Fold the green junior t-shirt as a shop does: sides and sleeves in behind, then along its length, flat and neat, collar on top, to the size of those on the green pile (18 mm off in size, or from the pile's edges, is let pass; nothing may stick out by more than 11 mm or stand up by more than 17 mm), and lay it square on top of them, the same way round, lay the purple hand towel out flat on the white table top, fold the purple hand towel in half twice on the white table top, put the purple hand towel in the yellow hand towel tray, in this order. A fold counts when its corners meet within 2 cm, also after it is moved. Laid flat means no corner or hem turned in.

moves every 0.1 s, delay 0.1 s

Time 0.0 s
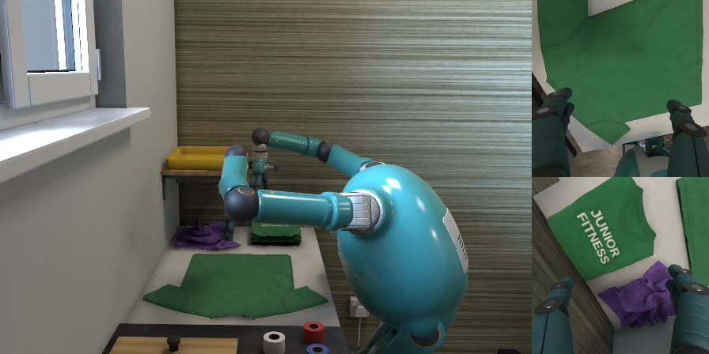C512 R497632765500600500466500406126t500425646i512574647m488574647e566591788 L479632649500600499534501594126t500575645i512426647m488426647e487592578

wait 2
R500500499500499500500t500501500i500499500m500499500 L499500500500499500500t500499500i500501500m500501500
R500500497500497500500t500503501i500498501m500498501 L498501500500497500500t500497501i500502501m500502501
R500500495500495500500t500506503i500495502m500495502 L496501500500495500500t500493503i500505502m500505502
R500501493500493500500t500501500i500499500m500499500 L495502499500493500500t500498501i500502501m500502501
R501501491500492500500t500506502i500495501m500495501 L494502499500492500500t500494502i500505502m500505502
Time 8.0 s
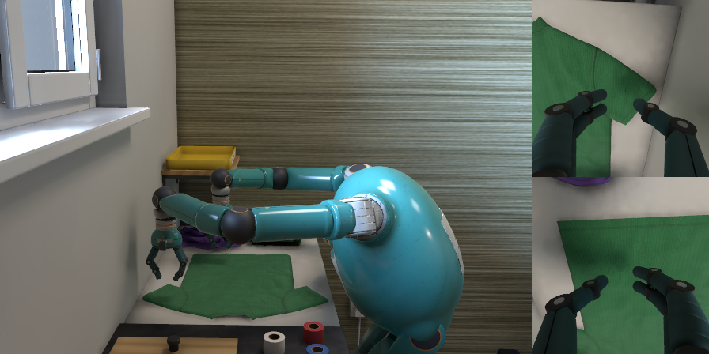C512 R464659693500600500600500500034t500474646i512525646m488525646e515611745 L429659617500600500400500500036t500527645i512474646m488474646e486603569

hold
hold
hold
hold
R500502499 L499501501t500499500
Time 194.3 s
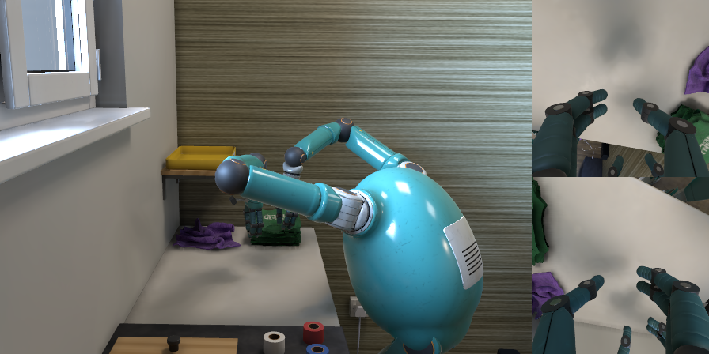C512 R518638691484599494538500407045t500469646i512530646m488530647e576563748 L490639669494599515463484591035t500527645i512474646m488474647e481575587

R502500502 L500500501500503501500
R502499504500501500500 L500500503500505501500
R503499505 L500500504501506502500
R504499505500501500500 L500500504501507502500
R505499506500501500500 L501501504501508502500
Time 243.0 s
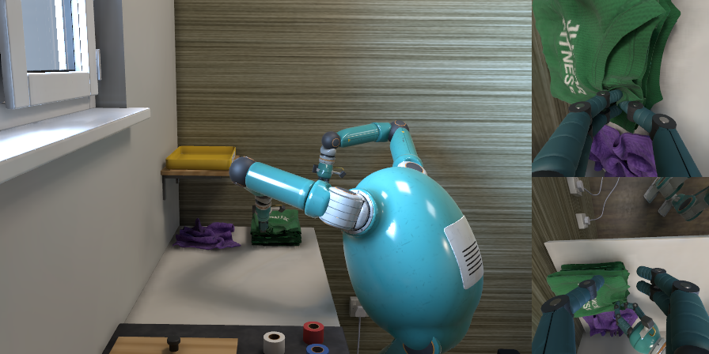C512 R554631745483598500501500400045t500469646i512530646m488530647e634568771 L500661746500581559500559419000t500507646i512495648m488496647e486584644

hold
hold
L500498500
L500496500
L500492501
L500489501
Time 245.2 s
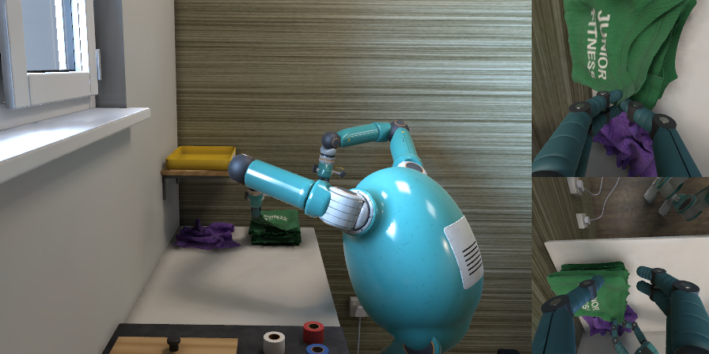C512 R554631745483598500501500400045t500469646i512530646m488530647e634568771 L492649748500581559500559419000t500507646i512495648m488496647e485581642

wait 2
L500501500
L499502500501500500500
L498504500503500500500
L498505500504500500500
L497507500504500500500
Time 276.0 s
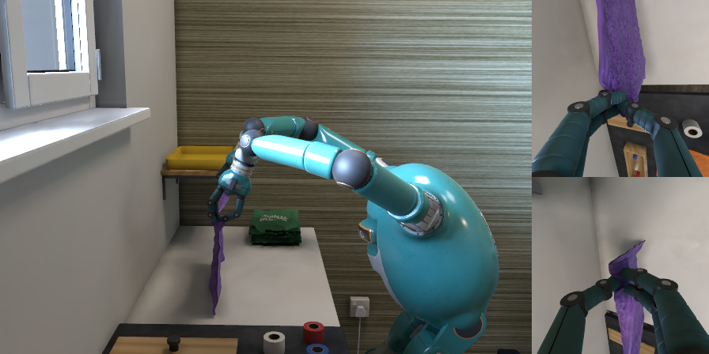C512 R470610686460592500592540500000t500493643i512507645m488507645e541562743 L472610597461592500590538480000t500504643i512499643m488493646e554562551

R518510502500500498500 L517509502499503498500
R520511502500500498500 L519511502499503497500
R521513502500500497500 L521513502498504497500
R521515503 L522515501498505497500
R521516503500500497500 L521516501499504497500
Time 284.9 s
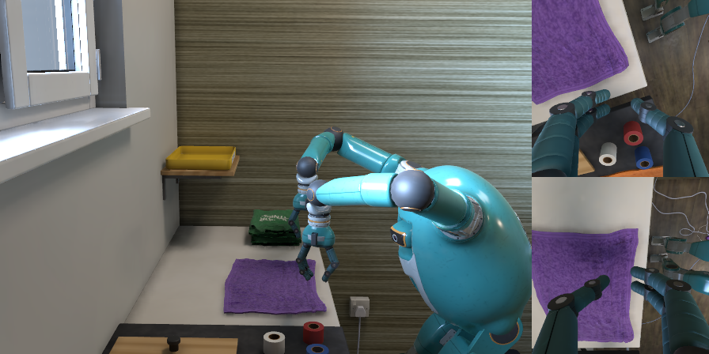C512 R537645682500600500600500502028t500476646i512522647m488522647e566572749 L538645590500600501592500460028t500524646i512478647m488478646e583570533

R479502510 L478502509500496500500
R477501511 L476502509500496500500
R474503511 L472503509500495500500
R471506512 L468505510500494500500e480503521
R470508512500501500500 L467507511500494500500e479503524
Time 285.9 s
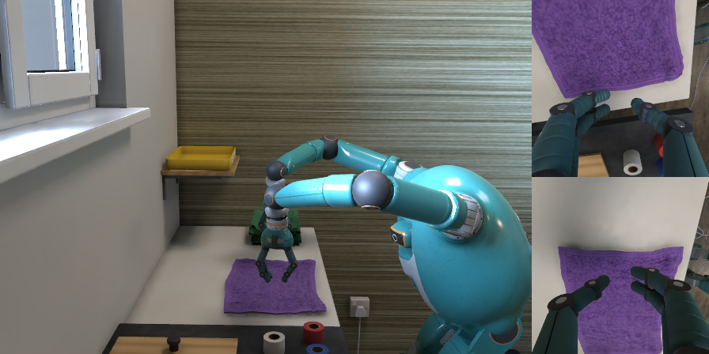C512 R508652694501600500600499501028t500477646i512522647m488522647e560582744 L507652600501600500598499479028t500523646i512478647m488478646e562577554

R474512506 L473512505500494501500
R475513505500501501500 L473513504500494501500
R476513503 L474513504500494501500
R477514502 L475514503500494500500
R478515501500500500500 L476515501500495500500
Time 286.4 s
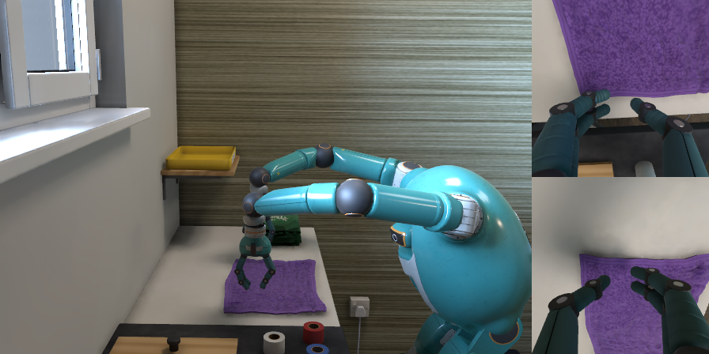C512 R495659697500600500600500500027t500477646i512522647m488522647e555589736 L493659602501600500600499490028t500523645i512478647m488478646e555585566

R478518500 L477517500500495500500
R481519500 L480519500499496501500
R484518500 L483520500499497501500
R487516500 L486517500500497501500
R490513500 L490513500
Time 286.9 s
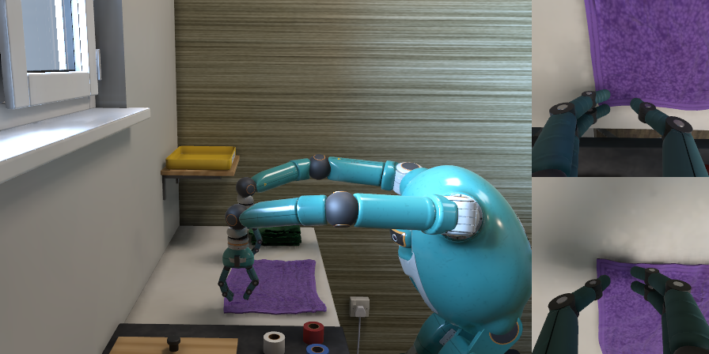C512 R485668697501600500600499500027t500477646i512522647m488522647e552596727 L483668602501600500600499498028t500523645i512478647m488478646e551595576

R494509500 L493509500500499500500
R497505500 L496505501
R498503500 L498503500
hold
hold
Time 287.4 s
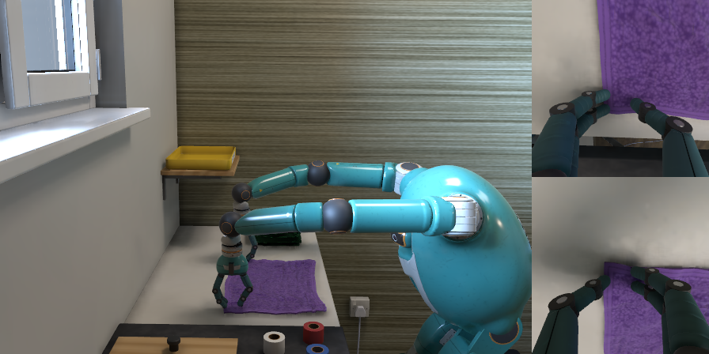C512 R482672697500600500600500500027t500477646i512522647m488522647e550601722 L479672602501600500600499500028t500523645i512478647m488478646e550600582

hold
L500500500
R500503499 L501503499
R501506497 L502506498
R501508496 L502508498
R500507497 L502507499
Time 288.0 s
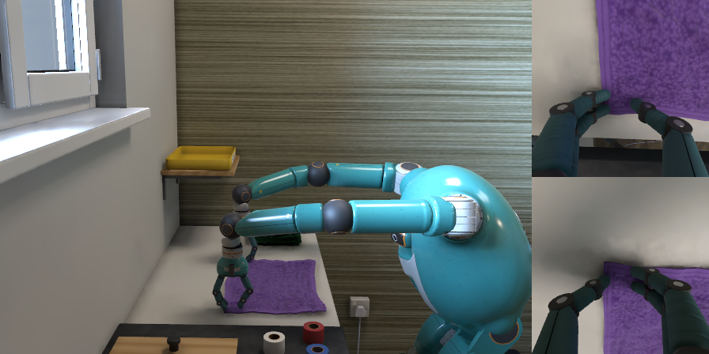C512 R482674696500600500600500500027t500477646i512522647m488522647e550601722 L480674602501600500600499500028t500523645i512478647m488478646e550601581

R500507498 L501506500
R501506499 L500506500
R500505499t500499500 L500505500t500501500
R500504499m500500501
hold
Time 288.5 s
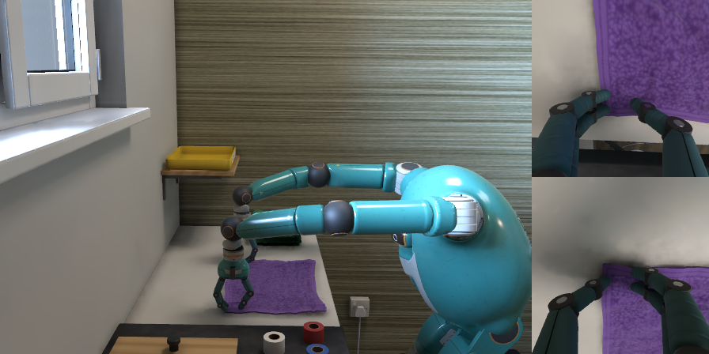C512 R482674695500600500600500500026t500478645i512521646m488521646e550602721 L480675602500600500600500500027t500522645i512478646m488478646e550601580

Lm500500501
L501504500
hold
R500503499t500503500i500498500m500497500 L501503500t500496499i500503499m500503499
Rt500507498i500495499m500495499 Lt500492497i500506498m500506498
R501503500t500512496i500492498m500491497 L502504500t500488496i500510497m500509497
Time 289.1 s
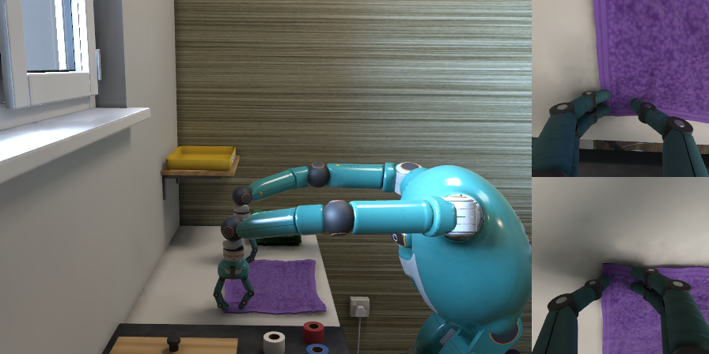C512 R482674695500600500600500500024t500478645i512520646m488520646e550602721 L480675602500600500600500500025t500521645i512479646m488479646e550601580

R501503500t500512496i500491498m500491497 Lt500490497m500508498
R501503501i500493498m500492498 Lt500493498i500506499m500506499
R501502500t500505499i500495499 L501502500t500495499i500504500m500504500
R501502500t500503500i500496500m500496500 L502502500i500504500m500504500
R501503500t500503500 L502503500t500496500i500504500
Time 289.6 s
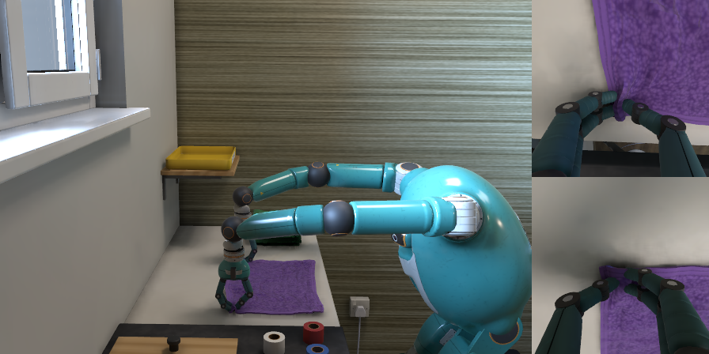C512 R483675695500600500600500500003t500490641i512511644m488511644e550602722 L481675602500600500600500500004t500510641i512488644m488488644e550601579

Ri500497500m500496500 L502503500m500504499
R501503500t500504499i500497499 Lt500495499i500504499
R502504500 L502504500i500505499m500505499
Rt500505498i500496499m500496499 Lt500495498
R502504500t500506498i500495499m500495499 L502504500m500506499
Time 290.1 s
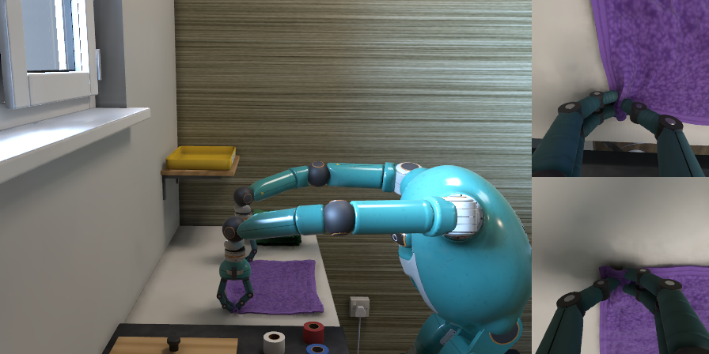C512 R483675695500600500600500500002t500490643i512509644m488509644e550601723 L481675602500600500600500500002t500508642i512489644m488489644e550600578

L502504500t500494498i500506499
R502504501t500507498 L502504500
L502504500
R502504500i500496499m500495498 L502504500i500506498m500507498
R502504500t500508497i500495499 L502504500t500493497
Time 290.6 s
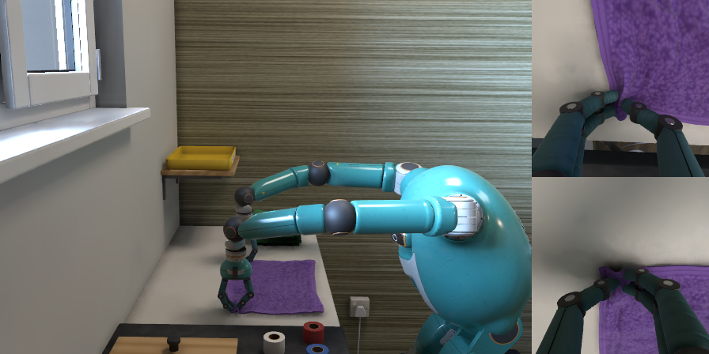C512 R484675695500600500600500500001t500491643i512508644m488508645e551601724 L482675602500600500600500500002t500509643i512490645m488489645e550600577

Rm500494498 L502504500
R502504501 L502504500
hold
R501504500
hold
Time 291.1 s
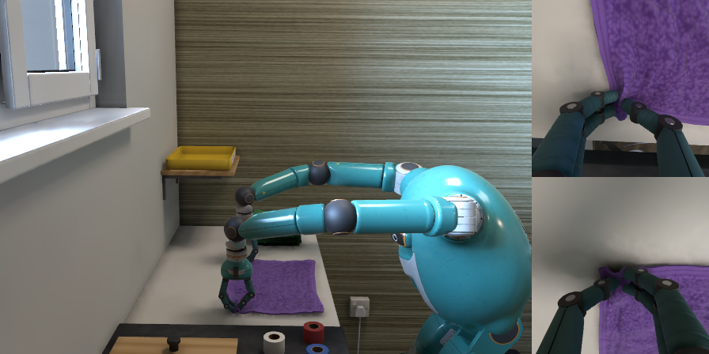C512 R484675695500600500600500500000t500491643i512507645m488508645e551601725 L482675602500600500600500500002t500509643i512490645m488490645e550599576

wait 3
Ri500495498
hold
hold
R501503500 L502503500
R502501500 L502502500
R502499500 L502499500500500500500
R503497500 L503496500
R504493500500500501500t500508497 L504493500500500501500
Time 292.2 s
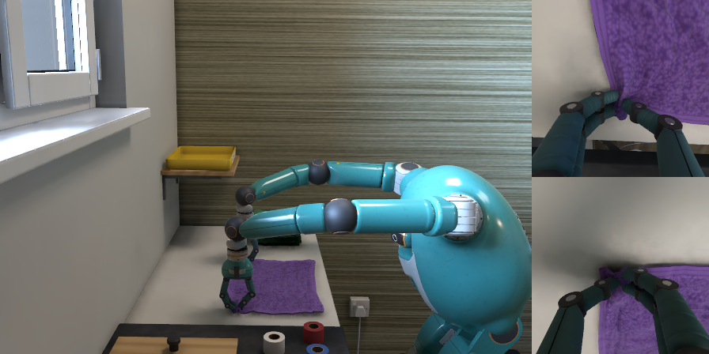C512 R485674695500600500600500500000t500491643i512507645m488509645e551600725 L483675602500600500600500500002t500509643i512490645m488490645e551598575

R505490501m500493497 L505490500i500507498
R506488500500501501500 L507488500500499501500
R508487500501501502500t500507497i500497499m500492497 L508487500500499502500
R510486500500500503500 L510487500500500502500t500492497
R513486500500500503500 L513485500500500503500m500507498
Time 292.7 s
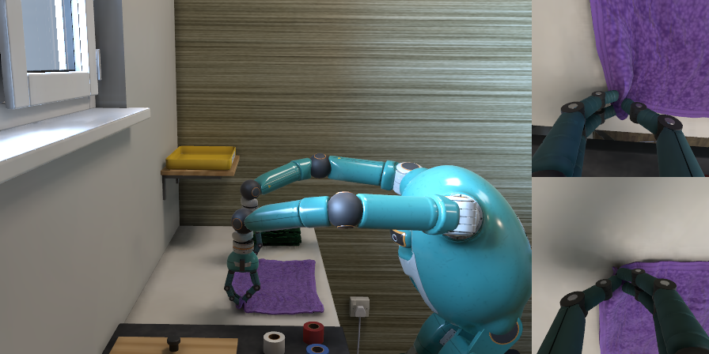C512 R488668695497600501600503500000t500493643i512503643m488508645e553595731 L486668602497600500600503501001t500509643i512491645m488490645e553592570

R514485500500500503500 L515486500500500504500
R515486500500500504500 L515486500500500504500i500507497
R516487500500500504500 L516488500500500503500m500508497
R516489500500500503500 L516489501501500503500t500491496
R517491500500500504500 L517490500500500504500
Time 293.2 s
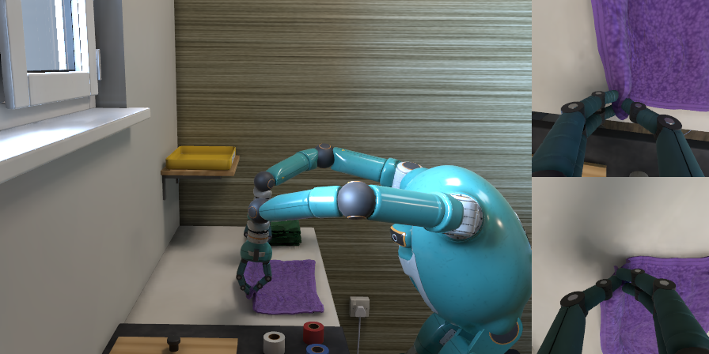C512 R497660695489599500599511500000t500493643i512503643m488508645e558586742 L495660602489599500599511500001t500509643i512491646m488490646e559582558

R518492499500500504500 L517491500500500504500
R519492500500500504500 L518492500500500504500
R519493500500500505500 L519493499500500504500
R520494500500500505500 L520495500500500505500e513486487
R520496499500500504500 L521496500500500505500e512487489
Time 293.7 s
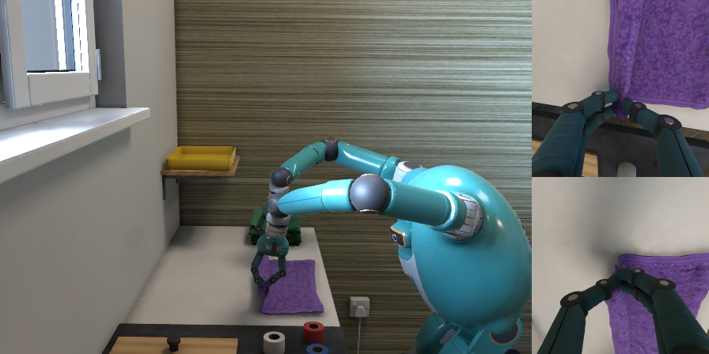C512 R507655695480598500598520500000t500493643i512503643m488508645e565581751 L505656602480598500598520500001t500508643i512491646m488490646e565575550

R520499500500500504500 L521498500500500504500e511494487
R520500500500500505500 L519500500500500504500e510497487
R520503499500500505500 L519503500500500505500e509496490
R520505499500500505500 L520504500500500505500i500508497
R520506500500500505500 L521507500500500505500
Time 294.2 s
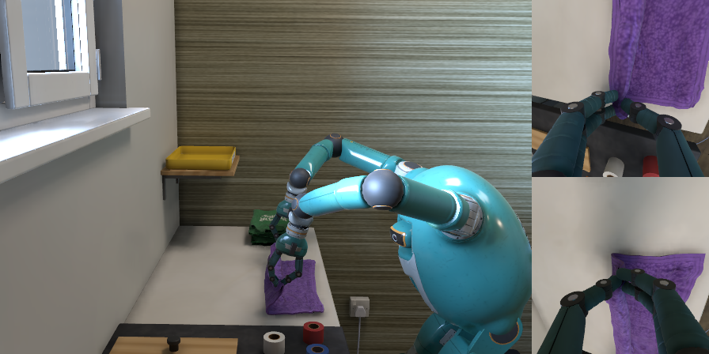C512 R517656694472596501596528500000t500493643i512503643m488508645e569579756 L515656602472596500596528500001t500508643i512490646m488490646e570573545

R520508500500500505500e507499508 L520508500500500505500
R519509500500500505500e506499507 L519508500500500505500
R518509500500500505500 L518509500500500505500
R517509500500500504500 L517509500500500504500
R516511500500500503500 L516511499500500503500
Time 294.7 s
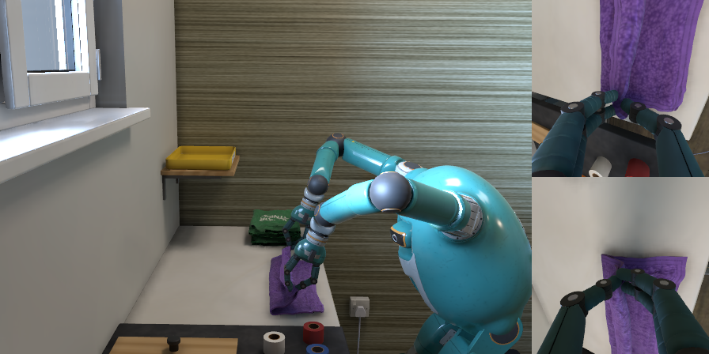C512 R528661694462592500592538500000t500493643i512503643m488508645e572580760 L526661602462592500592538500001t500508643i512490646m488490646e573574540

R515511500500500503500 L515512499500500503500
R515513499500500503500 L515513500500500503500
R514513499500500503500 L514513500500500503500
R512513500500500503500 L512512500500500503500e497504502
R510511500 L510511500500500502500e497504501
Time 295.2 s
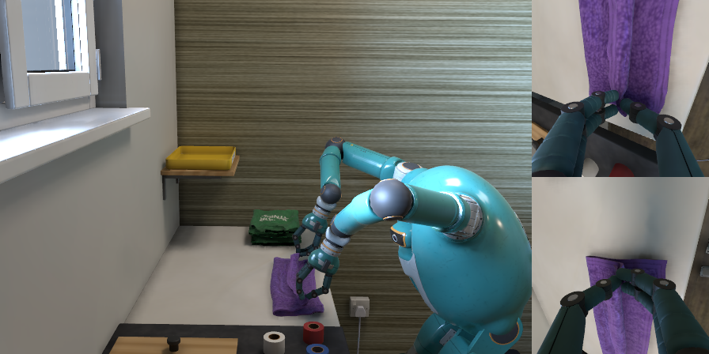C512 R535667694456590500590544500000t500493643i512503643m488508645e572585762 L534667602456590500590544500001t500508643i512490646m488490646e573577539

R508510500500500502500 L508510500500500502500t500492497
R506508500 L506509500
R505507500500500501500 L505507500500500501500
R503504500 L503504500
R502503500 L502503500
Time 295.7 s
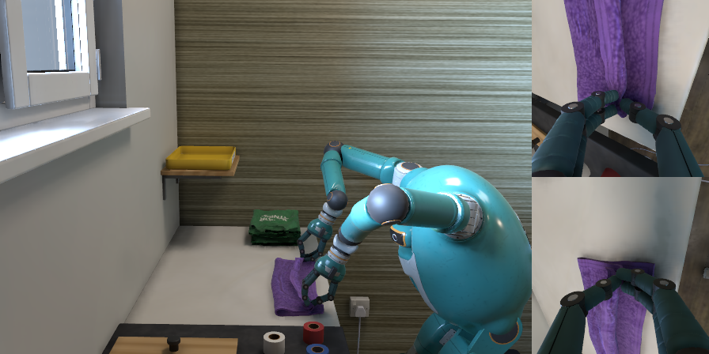C512 R539671694454589500589546500000t500493643i512503643m488508645e571587761 L537671602454589500589546500001t500508643i512490646m488490646e572580539

L501501500
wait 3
Rt500504499i500502501m500496499 Lt500496498i500505498m500505498
R499499500500500499500t500496501i500508503m500502501 L499499500t500503501i500499500m500499500
R499498500t500492502i500512503m500506501 L499498500500500499500t500508502i500495500m500495500
R499498500500499499500t500487502i500514503m500511501 Lt500512502i500491500m500491500
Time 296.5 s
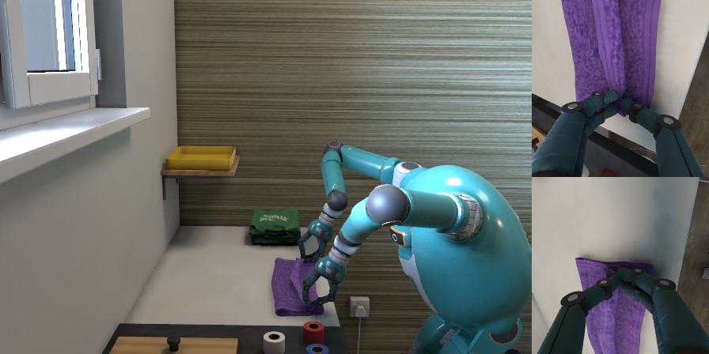C512 R539671694454589500589546500000t500493644i512505644m488508646e571588761 L537671602454589500589546500002t500509644i512490646m488489646e572580539

R500499500500499498500t500492502i500507502m500507501 L499499500500500499500t500508502i500494501m500494501
R499499500t500491501i500509501m500509501 L499499500500500498500t500509501i500492501m500492501
R499498500500500499500t500496500i500504500m500504500 L499498500500500498500t500504500i500496500m500496500
R499498500500500499500t500493500i500508500m500507500 Lt500507500i500493500m500493500
R499499500500500499500t500498500i500503500m500503500 L499498500500500499500t500502500i500497500m500497500
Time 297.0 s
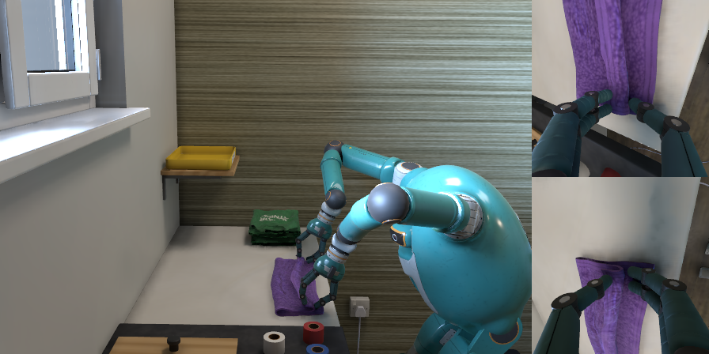C512 R538670694457590500590543501024t500479646i512519647m488520647e571587762 L536670602457590500590543500025t500522646i512480647m488480647e572579539

R499499500500500498500t500493500i500507500m500507500 Lt500506500i500493500m500493500
R499498500t500497500i500503500m500503500 L499498500500500499500t500503500i500496500m500497500
R499499500500500499500t500494500i500506500m500506500 L500499500500500498500t500506500i500494500m500495500
R500499500
L500500500m500497500
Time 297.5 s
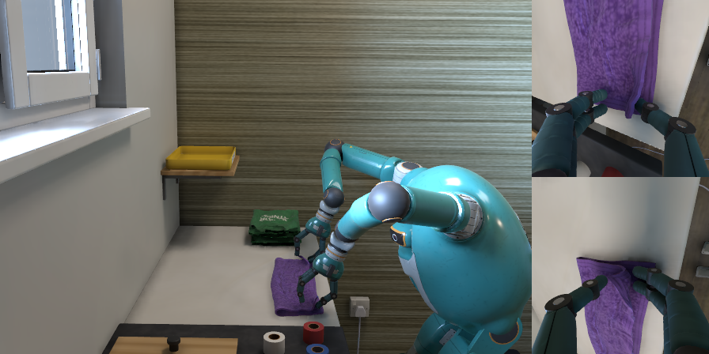C512 R538670694459591500591541500036t500473646i512526647m488526647e572586762 L536670602459591500591541500037t500528646i512473647m488474647e572578539

hold
R501501500500500499500 L501500500
R502501500500500498500 L502500500500500498500
R504501500500500497500 L504500500500500497500
R506500500500500496500e500494499 L506500500500500496500
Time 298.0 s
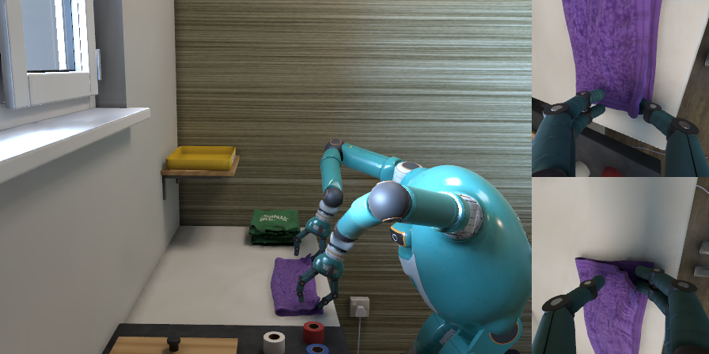C512 R539670694461592500592539500042t500470646i512529647m488529647e572586762 L537670602461592500592539500043t500530646i512471647m488471647e572578539

R508500500500500494500 L508501500500500494500
R510500500500500493500 L510501500500500493500
R511501500500500492500 L511501500500500492500
R512501500500500492500 L511501500500500492500
R511501500500500493500 L511500500500500493500e500495504
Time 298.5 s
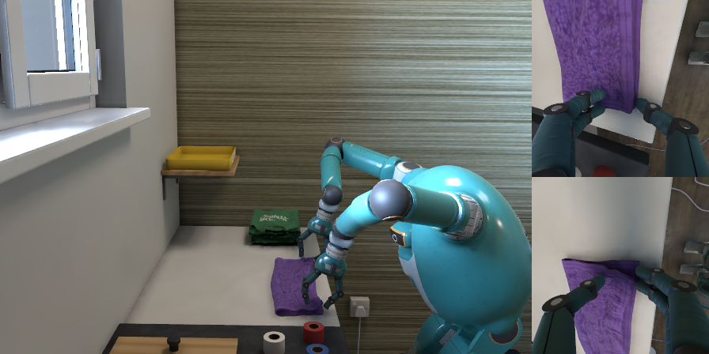C512 R543670694471596500596529500042t500470646i512529647m488529647e572584761 L542670602471596500596529500043t500530646i512471647m488471647e573577539

R512500500500500493500 L512500500500500493500
R512500500500500492500 L513501500499500492500
R513500500500500492500 L513501500500500492500
R513501500500500492500 L513500500500500492500
R514501500500500493500 L514500500500500493500
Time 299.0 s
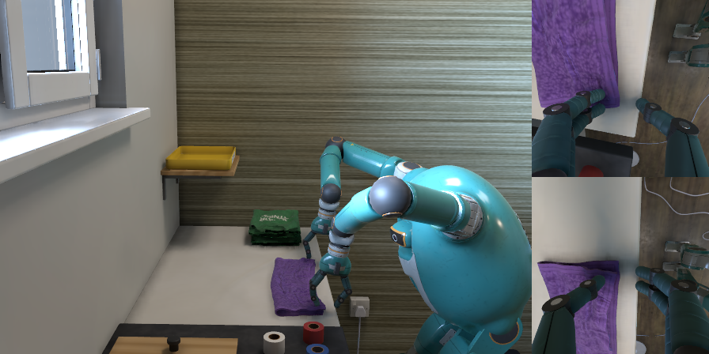C512 R551670694486599500599514500042t500470646i512529647m488529647e572583762 L549671602486599500599514500043t500530646i512471647m488471647e573576539

R513500500500500494500 L512500500500500494500
R511500500500500495500 L511501500500500494500
R507500500500500496500 L507501500500500496500
R504501500500500497500 L504500500500500498500
hold
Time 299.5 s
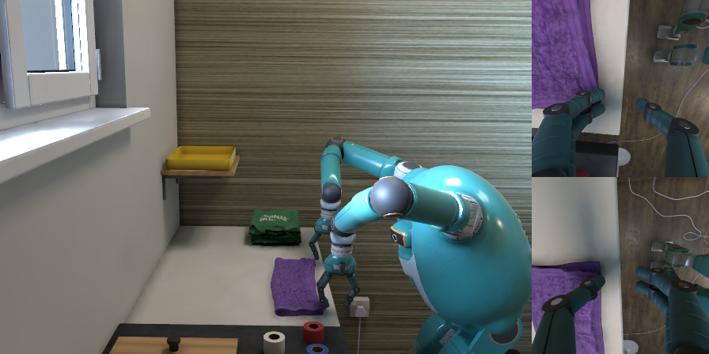C512 R557670694495600500600505500042t500470646i512529647m488529647e573583762 L555671602495600500600505500043t500530646i512471647m488471647e573576539

hold
L500500500
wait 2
R499498499
R498497497t500501500i500499500m500499500 L500499500
R497494495e497494493 L499498500
R496491492500500499500 L499497500
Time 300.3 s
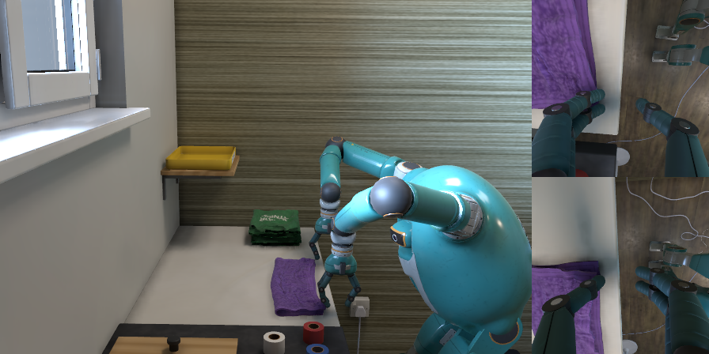C512 R557670693497600500600503500041t500470646i512529647m488529647e572582761 L555670602496600500600504500043t500530646i512471647m488471647e573576539

R493488489t500505499i500496499m500497499 L499496499500500499500
R491487486500500498500t500503500i500497500m500497500 L499494499
R490490483t500504499i500496499m500497499 L498494499
R489492480500500498500t500502500i500497500m500497500 L498493500
R489496479t500503500m500498500 L498493500500500499500
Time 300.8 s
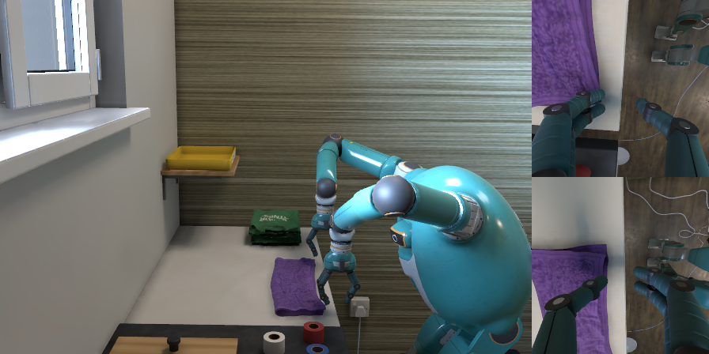C512 R553664687499600500600501500034t500474645i512525647m488526646e568580755 L555668602497600500600503500043t500530646i512471647m488471647e574575538

R488498477t500506498i500496499m500496499 L498493499
R488500477t500501500i500499500m500499500 L498494499e502495501
R488500475t500504499i500497499m500497499 L498493499e502494502
R487500475t500500501i500499501m500498501 L499493500500500499500
R487500474t500501500i500499500m500499500 L498493499
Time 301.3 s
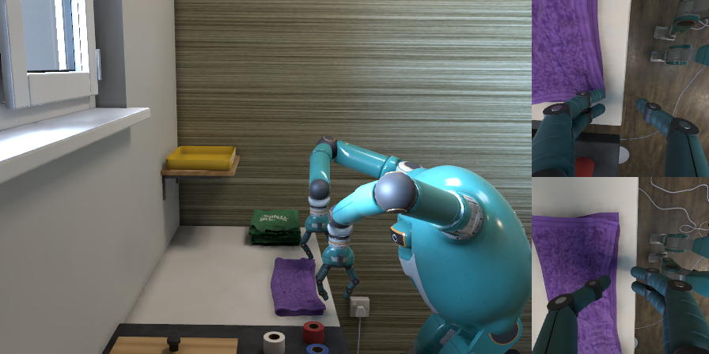C512 R547663675500600500600500500027t500478645i512522646m488523646e560580744 L554664602498600500600502500043t500530646i512471647m488471647e576572538

R488500474t500505499i500496499m500496499 L498493499
R488500475t500500501i500499500m500499500 L498493500
R488500476t500502500i500498500m500498500e492499476 L498493500500500499500
R488500477t500500501i500499501m500499501e493499476 L498493500
R488501478t500502501i500497501m500497501e493504477 L498493499
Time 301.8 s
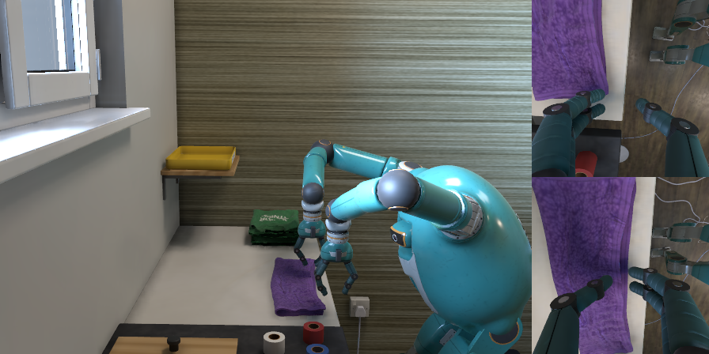C512 R540663661500600500600500500022t500480645i512520646m488520646e555582730 L553660602499600500600501500043t500530646i512471647m488471647e577571538

R490503480t500503500i500498500m500499500 L499493499
R491508483t500502500i500497500m500498500 L499494500
R492511485t500504499i500497499m500497499 L498495500500500499500
R493513489t500507497i500494498m500494498 L498496499
R495511492t500501500i500499500m500499500 L499496499
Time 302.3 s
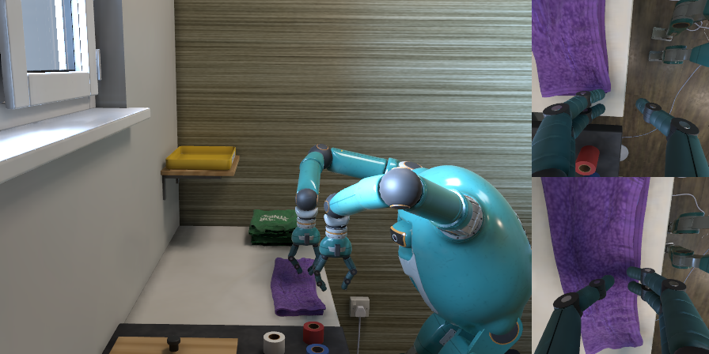C512 R534666650500600500600500500016t500483645i512516646m488517646e551585719 L552657601500600500600500500043t500530646i512471647m488471647e578570537

R497508495t500498501m500500501
R498504497 L500499500
hold
hold
R500501500
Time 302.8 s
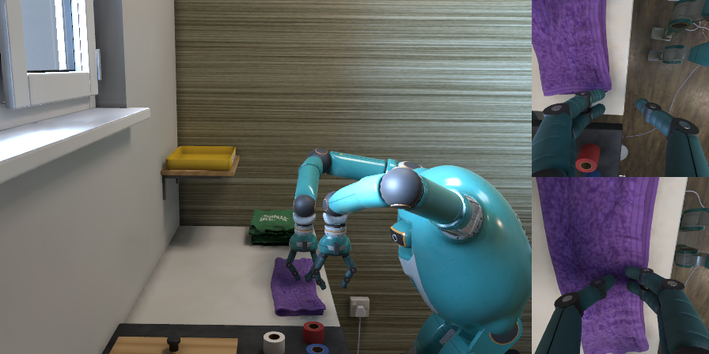C512 R533670648500600500600500500014t500484645i512515646m488516647e551588716 L551656601500600500600500500043t500530646i512471647m488471647e578570537

hold
R500500500
hold
R500501500
R500503500
R500505500
R500506500
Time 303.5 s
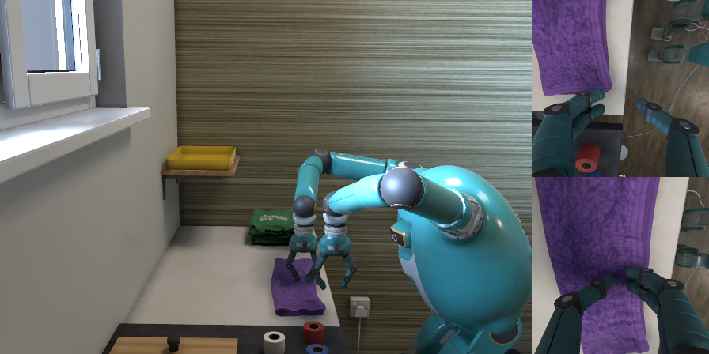C512 R533671648500600500600500500014t500484645i512515646m488516647e550588716 L551656601500600500600500500043t500530646i512471647m488471647e578570537

R500506500
R500506500
R500504500
R500503500
hold
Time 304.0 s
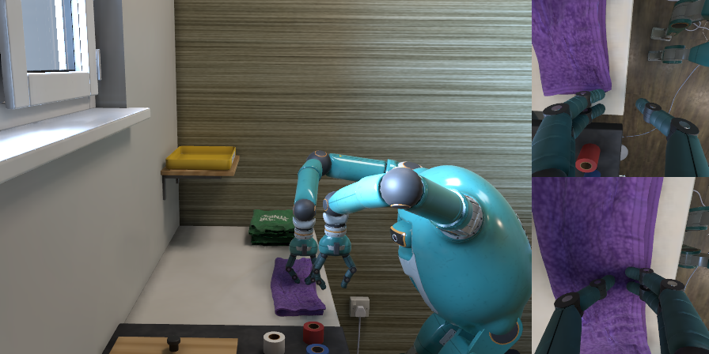C512 R533673648500600500600500500014t500484645i512515646m488516647e550590716 L552656601500600500600500500043t500530646i512471647m488471647e578570537

R500501500
R500500500t500499500i500501501
hold
Rm500499500
R501501500
R502501500i500502500
R503501500
R504500500
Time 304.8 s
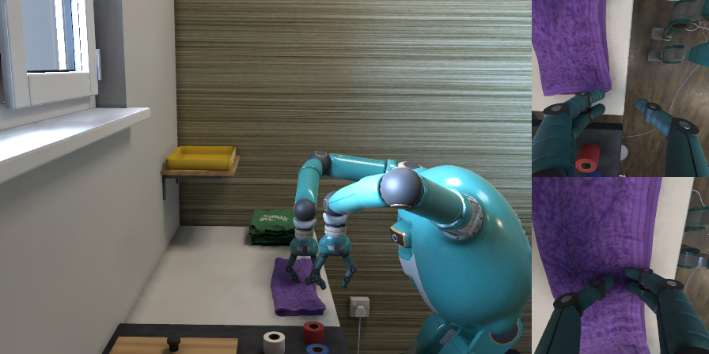C512 R533673648500600500600500500014t500483645i512515646m488514646e550590716 L551656601500600500600500500043t500530646i512471647m488471647e578570537

R505500500m500501500
R505501500i500502501
R505501501i500502501
R506501501m500502500
R506501500m500502501
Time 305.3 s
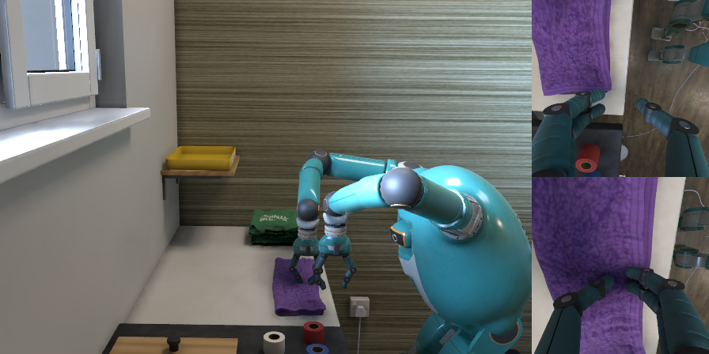C512 R536673648500600500600500500015t500483645i512515646m488515646e550589716 L551656601500600500600500500043t500530646i512471647m488471647e578570537

R505500500i500502501
R505501500t500501500
R506501500
R506501500i500502501
R505501500m500502501
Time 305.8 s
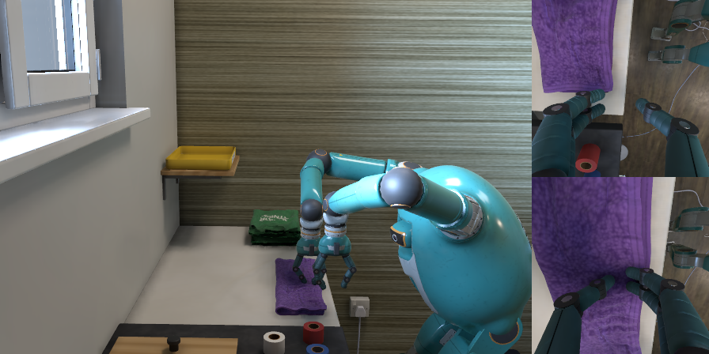C512 R539673648500600500600500500015t500484645i512516647m488515647e550589717 L551656601500600500600500500043t500530646i512471647m488471647e578570537

R505501500t500500501
R505501499
R505501499
R504501500
R503501500
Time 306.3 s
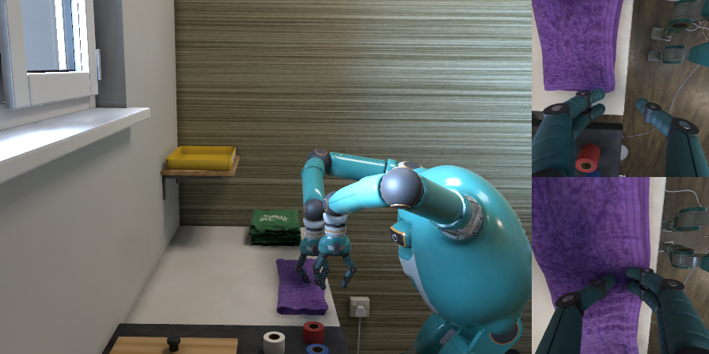C512 R541673648500600500600500500015t500484646i512516647m488516647e551589717 L551656601500600500600500500043t500530646i512471647m488471647e578570537

hold
Rt500499499
Rm500501500
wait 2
R500499500
R500496500t500499500i500503500m500502500
R500490501
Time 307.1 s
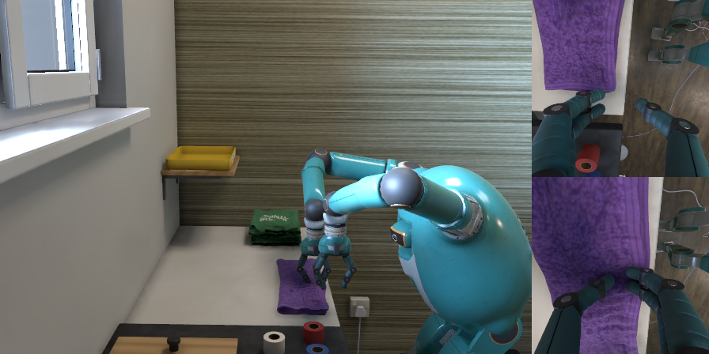C512 R542673648500600500600500500015t500483645i512516647m488516647e551589717 L551656601500600500600500500043t500530646i512471647m488471647e578570537

R500485501t500498500i500503500m500503500 L500499501
R500481502i500501500m500501500 L499499502500499500500
R500480504t500498500m500501500 L499499504500498500500
R500482505 L498499508500496500500
R501486508m500501500 L496498513500494500500
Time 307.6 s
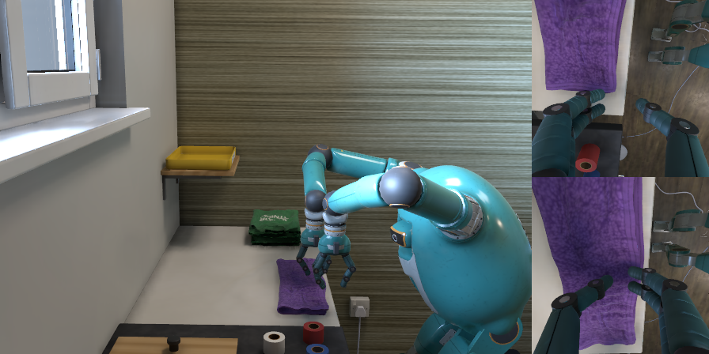C512 R542665649500600500600500500020t500481645i512519647m488518647e552584719 L551656602500600500600500502043t500530646i512471647m488471647e578570538

R502488511 L495498517500491500500
R503489513t500499500i500501500m500501500 L494498521500489500500i500499500m500499500
R504490515 L492497526500487500500e485493523
R504491518t500499500m500501500 L491497529500485500500t500501500e484492528
R505491521 L491497531500484500500e484494530
